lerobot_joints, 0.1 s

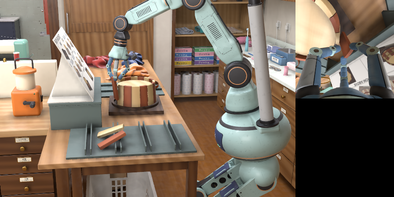R joints 16 16 90 10 56 -44, 509 -117 171, 15 6 -99, 90 40 16, 31, tips 0 -20 143, 23 9 145, -23 9 145. Torso joints 180. Base. Camera 375 1690 633, -1 -95 -30, -100 1 0
{"j1.pos": 15.9, "j2.pos": 15.9, "j3.pos": 90.4, "j4.pos": 10.2, "j5.pos": 56.1, "j6.pos": -44.4, "grip.pos": 22, "thumb_x.pos": 0.0, "thumb_y.pos": -20.2, "thumb_z.pos": 143.3, "index_x.pos": 23.1, "index_y.pos": 9.3, "index_z.pos": 145.5, "middle_x.pos": -23.2, "middle_y.pos": 9.4, "middle_z.pos": 145.3, "t1.pos": 180.0, "forward.pos": 0.0, "left.pos": 0.0, "turn_left.pos": 0.0}

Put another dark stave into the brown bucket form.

{"j1.pos": 17.9, "j2.pos": 17.8, "j3.pos": 90.2, "j4.pos": 11.6, "j5.pos": 53.8, "j6.pos": -48.6, "grip.pos": 11, "thumb_x.pos": 0.0, "thumb_y.pos": -20.0, "thumb_z.pos": 143.2, "index_x.pos": 12.3, "index_y.pos": 7.2, "index_z.pos": 141.8, "middle_x.pos": -12.5, "middle_y.pos": 7.5, "middle_z.pos": 141.7, "t1.pos": 180.0, "forward.pos": -0.1, "left.pos": 0.2, "turn_left.pos": 0.0}
